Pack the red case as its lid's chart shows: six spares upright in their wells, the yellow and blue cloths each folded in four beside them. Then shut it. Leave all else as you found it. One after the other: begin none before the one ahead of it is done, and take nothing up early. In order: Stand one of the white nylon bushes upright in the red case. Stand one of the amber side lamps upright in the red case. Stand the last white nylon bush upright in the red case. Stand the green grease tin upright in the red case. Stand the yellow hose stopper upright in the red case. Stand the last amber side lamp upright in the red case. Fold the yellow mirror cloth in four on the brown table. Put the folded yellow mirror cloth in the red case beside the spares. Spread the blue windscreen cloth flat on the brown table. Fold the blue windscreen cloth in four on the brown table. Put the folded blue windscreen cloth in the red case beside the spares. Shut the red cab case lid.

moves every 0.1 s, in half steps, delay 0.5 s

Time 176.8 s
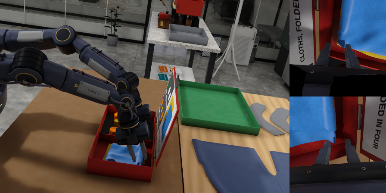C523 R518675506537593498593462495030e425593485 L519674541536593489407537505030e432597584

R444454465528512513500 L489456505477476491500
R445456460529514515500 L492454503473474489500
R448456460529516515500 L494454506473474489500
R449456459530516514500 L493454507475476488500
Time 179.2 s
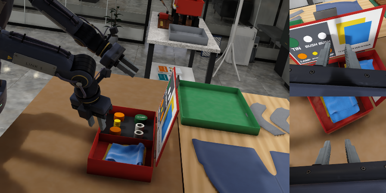C523 R479635482520589541590500457030e393562447 L505611550588545484474517405030e387544562

L595520500
L584526500
L562522500
L531510499
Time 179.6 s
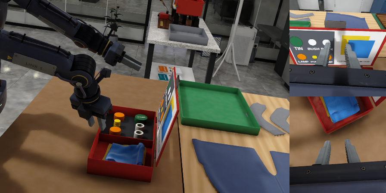C523 R479635482520589541590500457030e393562447 L510605552593535493492503400030e385549551

hold
L497498502
hold
hold
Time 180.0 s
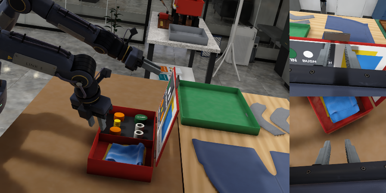C523 R480635482520589541590500457030e393562447 L529608552594534495495500400030e401558555

hold
hold
R498498504
hold
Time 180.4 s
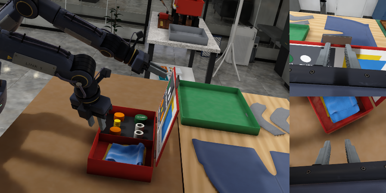C523 R479635482520589541590500457030e392561447 L533610551594534494494500400030e405561556

hold
hold
L506502501500500500540
L511504502500500500540
L514504503500500500540
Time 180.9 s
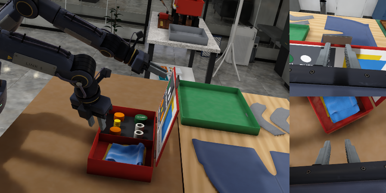C523 R479635482520589541590500457030e393561447 L533610552594534494494500400030e405561556

L513502501500500500540
L513504501500498500540
L513504501500500500537
L514506503
L515504505
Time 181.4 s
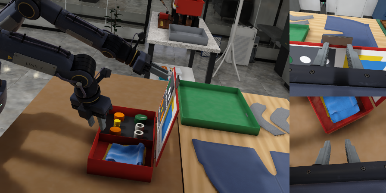C523 R479635482520589541590500457030e393561447 L535611551594534494494500400044e406562557

L513504501
L513504501
L514504500
L517506501
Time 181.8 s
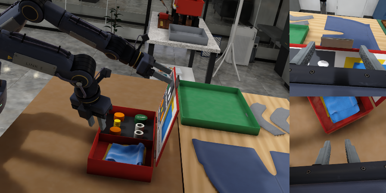C523 R479635482520589541590500457030e393561447 L539612551594534495494500400101e409564558

L523508502
L523508502
L514504503
hold
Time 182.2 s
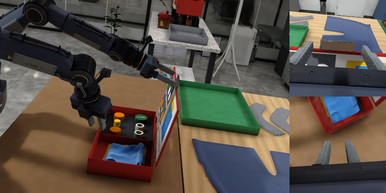C523 R479635482520589541590500457030e393561447 L542613551594534495494500400102e412567560

hold
hold
L498498501500498500495
hold
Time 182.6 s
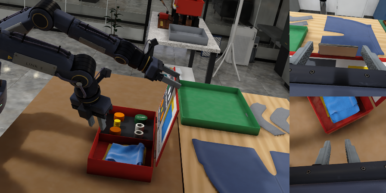C523 R479635482520589541590500457030e393561447 L547615551594535495494500400102e417571563

hold
hold
hold
L497500502500502500495
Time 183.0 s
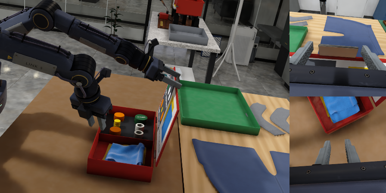C523 R479635482520589541590500457030e392561447 L547615551594534495494500400102e417572563

hold
L497498502499500498495
hold
L498498501500500500495
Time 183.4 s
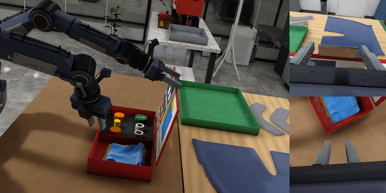C523 R479635482520589541590500457030e393561447 L548615551594534496495500400097e417572563

L497498502
L497498502500500500495
hold
L498498504500500500495
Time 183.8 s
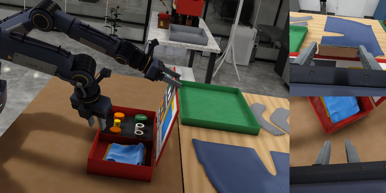C523 R479635482520589541590500457030e393561447 L547615551594534495495500400087e417572563

hold
hold
hold
hold
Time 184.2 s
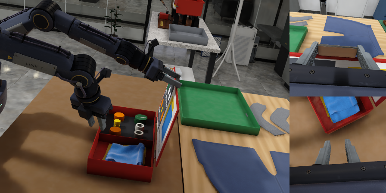C523 R479635482520589541590500457030e393561447 L548615551594534495494500400080e417572563

L464494504501500502500
L429492505501500504500
L400494508502500506500
R497498502 L396502508500500507500
L393512508501498509500
L396520508502498511500
L398530509500500512500e439472468
L402538507501500509500e445482467
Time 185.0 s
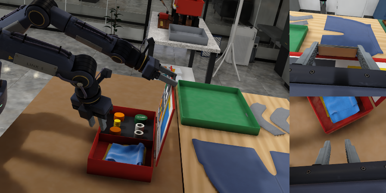C523 R480635482520589541590500457030e393561447 L541614551594535495495500400080e412567559

L405548507501500509500e453490468
Re504508495 L407556508501500509500e458498468
L416562507500498512500e468510466
L421570506500498512500e475516466
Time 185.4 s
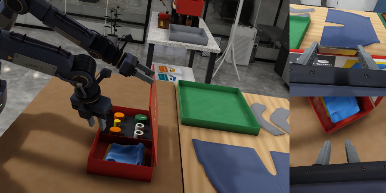C523 R479635482520589541590500457030e393562447 L519616553592539495495500400080e396556551

L428576507501500509500e485528462
L432582506501500509500e493538459
L444586506501500509500e503546460
L448592505499500510500e511552462
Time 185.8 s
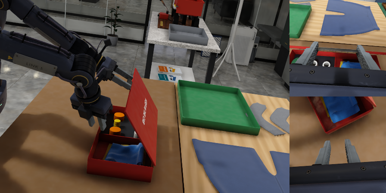C523 R479635482520589541591500457030e393562447 L500625554590543495494500400080e384554542

L456598505499498510500
L467594505501500509500
L474592505501500509500
L483578504500500507500
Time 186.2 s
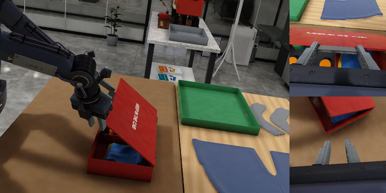C523 R479635482520589541590500457030e393562446 L484641555587548495494500400080e379560533

L489560502e516548485
L495542503501500504500e512536490
L497524502
hold
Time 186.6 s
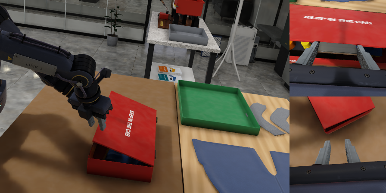C523 R479635482520589541590500457030e393562446 L475661555584553495494500400080e382573525

hold
hold
L498500501
L499502503
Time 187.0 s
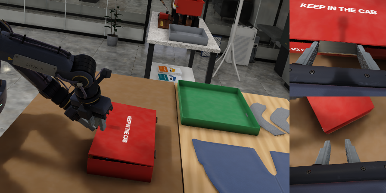C523 R479635482520589541590500457030e393562446 L472674555583556495494500400080e386584521

L499504503
L499504503
L499504503
L499504503
L499504503
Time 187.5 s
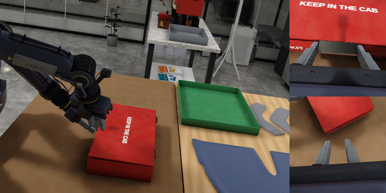C523 R479635482520589541590500457030e393562446 L472676555582556495494500400080e386585521

L499504503
L498508501
L498500501
hold
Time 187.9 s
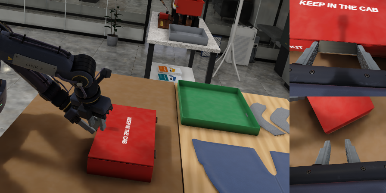C523 R479635482520589541590500457030e393562446 L472676555582556495494500400080e386586521

hold
hold
hold
hold
L498500501501500502524
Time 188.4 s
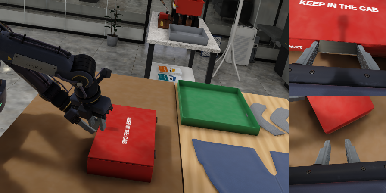C523 R480635482520589541590500457030e393562446 L472677555582556495494500400080e386586521

hold
hold
hold
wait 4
L499498503
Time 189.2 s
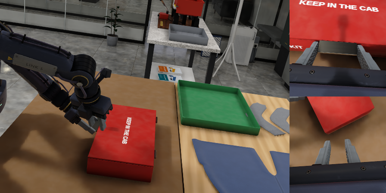C523 R479635482520589541590500457030e393562446 L472677555582557495494500400082e386586521

hold
L491492504
L473482503
L460472505
L457468507
L457464511499500506500
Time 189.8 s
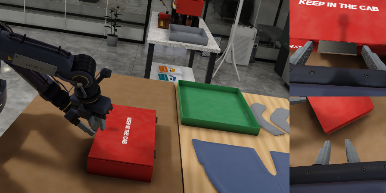C523 R479635482520589541590500457030e393562446 L472677555582557496494501400104e386585521

L453460516501500516500
L448452522500498526500
L444446527502498532500
L441442531501500535500
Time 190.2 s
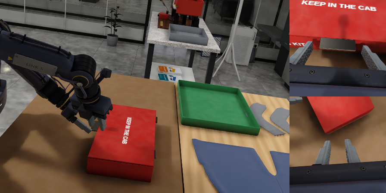C523 R479635482520589541590500457030e393562446 L468674556582557496494501400104e383582521

L438440533501500538500
L443444533501500535500
L455452527501500528500
L470468517502500518500
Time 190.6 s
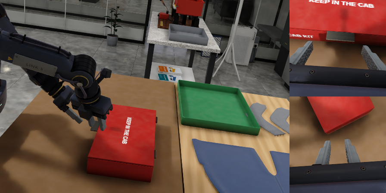C523 R480635482520589541590500457030e393562446 L458665558575566496495500400104e378564529

L487484509
hold
hold
hold
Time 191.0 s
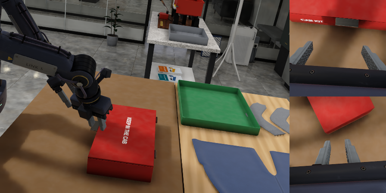C523 R479635482520589541590500457030e393562446 L446653565556583497495500400104e372537562

hold
hold
hold
hold
